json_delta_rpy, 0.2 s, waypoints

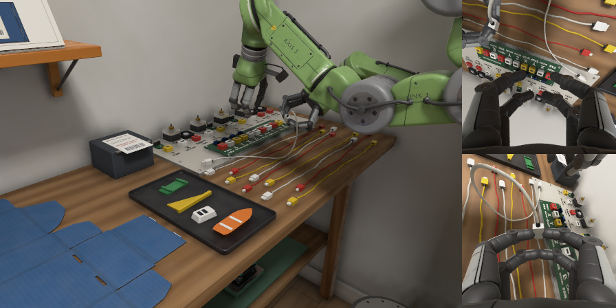R 477 7 88, 45 67 -59, 87 -16 47, 10, tips 18 -13 130, 18 13 130, -18 6 129, -18 -6 129. L 525 130 155, 29 -24 -93, -18 94 -29, 37, tips 18 24 143, 18 -29 145, -18 -16 143, -18 12 142. Base. Camera -28 831 416, 60 -69 -41, -75 -66 1

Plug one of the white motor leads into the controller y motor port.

{"right": {"position": {"x": 0.1, "y": -0.3, "z": -0.3}, "grip": 0.00, "thumb": {"thumb_x": 0.0, "thumb_y": 2.0, "thumb_z": -1.0}, "index": {"index_x": 0.0, "index_y": -4.0, "index_z": -2.0}, "middle": {"middle_x": 0.0, "middle_y": -4.0, "middle_z": -2.2}, "ring": {"ring_x": 0.0, "ring_y": 3.0, "ring_z": -2.0}}, "left": {"position": {"x": -29.7, "y": -26.0, "z": 10.7}, "rotation": {"roll": -4.4, "pitch": -1.2, "yaw": -13.0}, "grip": 0.35, "thumb": {"thumb_x": 0.0, "thumb_y": 5.0, "thumb_z": 3.0}, "index": {"index_x": 0.0, "index_y": -3.0, "index_z": 1.0}, "middle": {"middle_x": 0.0, "middle_y": -2.0, "middle_z": 2.0}, "ring": {"ring_x": 0.0, "ring_y": 2.0, "ring_z": 2.0}}, "base": {"forward": -0.1, "left": 0.0, "turn_left": 0.0}}
